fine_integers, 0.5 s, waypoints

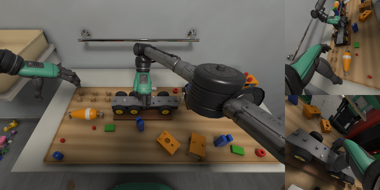R 500 -14 819, -1 2 -100, -100 -2 1, 55, tips 15 12 125, 24 81 126, 6 81 125, -10 43 56, -22 42 51. L 444 302 940, 0 1 -100, -53 85 1, 96, tips 15 19 120, 21 -112 120, 4 -113 121, -12 -113 118, -29 -110 98. Base. Head 0 43. Camera 136 0 1292, 64 0 -77, 0 -100 0
49982,-1428,81887,-22295,21965,366,5458,1479,1171,12461,2356,8141,12566,629,8116,12527,-1018,4347,5575,-2190,4177,5089,44438,30225,93994,-8739,30168,164,9600,1521,1890,11958,2093,-11191,12039,398,-11310,12127,-1235,-11299,11777,-2858,-10997,9783,0,0,0,7,7507

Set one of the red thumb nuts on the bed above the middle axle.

49507,-2570,84648,-22294,21965,376,5144,1492,1254,12454,2360,7835,12572,625,8079,12513,-1018,4047,6575,-2090,3877,5989,44427,30237,94042,-8740,30165,167,9600,1532,1912,11923,2086,-11201,12031,401,-11228,12177,-1243,-11264,11835,-2853,-11051,9785,-11,-68,-2,19,7513
